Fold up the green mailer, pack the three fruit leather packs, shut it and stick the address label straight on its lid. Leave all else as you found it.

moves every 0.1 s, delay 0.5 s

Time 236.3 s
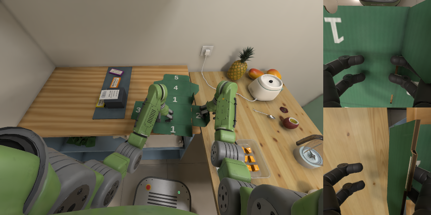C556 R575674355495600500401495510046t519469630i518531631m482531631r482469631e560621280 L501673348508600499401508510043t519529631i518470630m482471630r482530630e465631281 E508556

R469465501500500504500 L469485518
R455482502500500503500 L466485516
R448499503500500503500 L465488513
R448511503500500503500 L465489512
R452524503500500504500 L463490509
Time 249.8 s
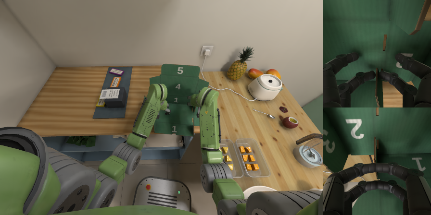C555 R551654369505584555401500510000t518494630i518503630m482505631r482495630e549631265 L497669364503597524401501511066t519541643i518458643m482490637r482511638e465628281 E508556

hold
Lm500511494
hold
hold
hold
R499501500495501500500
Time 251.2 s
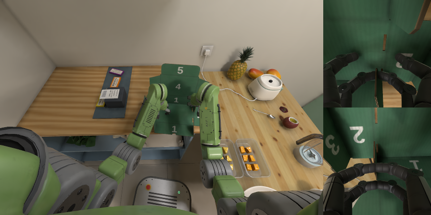C555 R551652365505590544401500511000t518494630i518503630m482505631r482495630e549628268 L497669363503597524401501511066t519540643i518458642m482493636r482508637e465628281 E508556

R495503453487500502500t500506496i500490493m500488492r500511492
R495508453488500501500t500501498i500497497m500495496r500505496
R495516455490500500500t500499499i500500499m500498498r500502498
R497528463492500500500t500499499i500500499m500498498r500502498
R498537473495500501500i500500499m500498498
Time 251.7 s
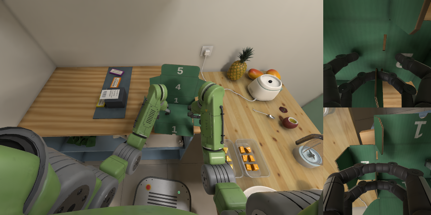C555 R548650341502598520401500512000t518494630i518503630m482505631r482495630e549626262 L497670364503597524401501511066t519540643i518458642m482493636r482508637e465629281 E508556

R499538485497500501500r500502498
R500533496
R500520501t500503498i500495497m500494496r500505496
Rt500509494i500487491m500487490r500513490
Rt500510494i500485490m500485489r500515489
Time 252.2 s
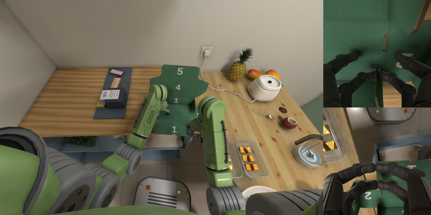C555 R545657316500600503401500512000t518491630i518504630m482506631r482494630e549623244 L497671364503597524401501511066t519540643i518458642m482493636r482508637e465631282 E508556

Rt500505497i500492495m500491494r500509495
Rt500501500i500499499m500498499r500502499
Rt500498501i500501501m500500501r500500501
R500502504i500501500m500501500r500499500
R500502505
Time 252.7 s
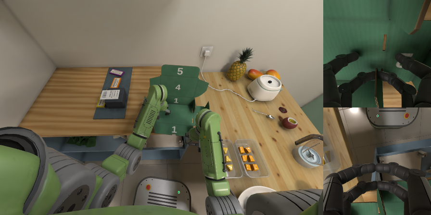C555 R545670311500600501401499512000t518492628i518503628m482505629r482494628e550630239 L497671364503597524401501511066t519540643i518458642m482493636r482508637e465631281 E508556

R500502505t500501499i500499499m500498498r500502499
Rt500507496i500491494m500490493r500510494
Rt500512492i500483487m500483487r500517487
Rt500498501i500503502m500504502r500496502
Rt500499502i500504503m500503502r500497502
R499501504499499499500t500498502i500505502
R497501506i500503501m500501501
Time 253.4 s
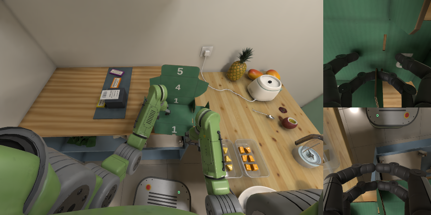C555 R545670312500600501401500512000t518491629i518505629m482507629r482493629e550631240 L497671364503597524401501511066t519540643i518458642m482493636r482508637e465631281 E508556

R497500508499499500500t500501501i500501501m500499501r500501501
R499498509t500502501i500499501
R501493511t500503500i500502500m500503500r500498500
R501488511t500503497i500494496m500495496r500505496e499489509 Le497506493
R501484513t500508493i500485490m500485490r500514490e499484511 Le497507493
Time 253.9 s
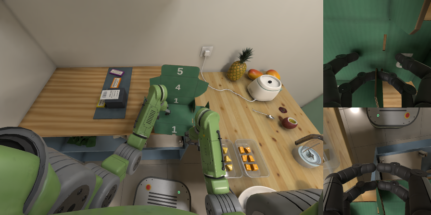C555 R544670313500600500401500511000t518491630i518507630m482509630r482492630e550630240 L497671364503597524401501511066t519540643i518458642m482493636r482508637e465631281 E508556

R502482516t500513490i500478484m500478484r500522484e499483514 Le497507493
R502482521t500509493i500484489m500482488r500518488e499482518 Le497507493
R502483526t500505496i500491494m500488492r500513492e499480521 Le497507493
R503485530499500500500t500500499i500497498m500493496r500507496
R503489532497500500500t500497501i500502501m500498499r500503499
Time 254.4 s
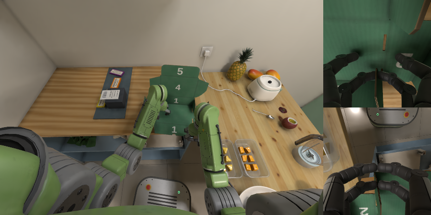C555 R544666317500600499401500511000t518494629i518507629m482508629r482492629e549628245 L497671364503597524401501511066t519540643i518458642m482493636r482508637e465631281 E508556

R503495532496500500500i500503501
R503500530496500500500m500497498
R503504528496500501500t500503498i500496497m500491495r500508496
R502507526496500501500t500509494i500486491m500483489r500516490
R502509522497500500500t500513491i500481485m500477483r500522484 L500516498496500501500
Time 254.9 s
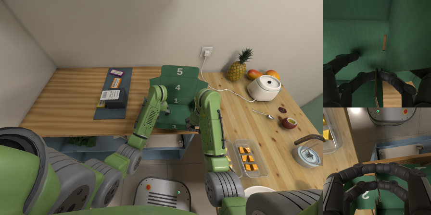C555 R545658329500600498401500511000t518493629i518505629m482507631r482493630e549619256 L497672364503597524401501511066t519540643i518458642m482493636r482508637e465633282 E508556

R502511518t500509494i500486490m500480486r500519488 L501509499490500502500
R502510512t500505497i500492495m500487491r500512494 L501503500485500502500
R501507506t499500500i500498499m500496498r500505498 L500498500483500502500
Rt500497501i500503501m500501500r500500501 L500495500488500502500
Rt500497501m500501500r500499500
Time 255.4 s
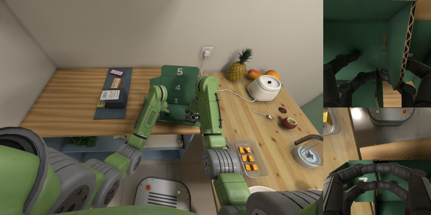C555 R547658342499599490401500511000t518494628i518505628m482508631r482493629e549613273 L497672364503597524401500511066t519540643i518458643m482493636r482508637e465633282 E508556

Rt500502499i500497498m500495497r500505497 L500500498498500500500
Rt500509495i500487491m500486491r500513491
Rt500513492i500481487m500481487r500519487
Rt500512493m500481487
Lt500504502i500503502
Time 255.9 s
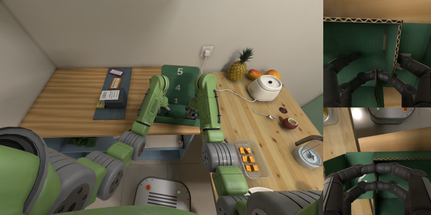C556 R547660346500599490401501511000t518492628i518506628m482506629r482494629e549613276 L497671362500600501401500510063t519537643i518458645m482493636r482508636e469626291 E508556

Ri500482488r500519488 Lt499490503i500507502
Rt500512493 Lt499492504i500511500
Lt499479497i500514498
Lt500477494i500514498
Ri500481487m500480487 Lt500477493i500514497
Lt500481494i500514496
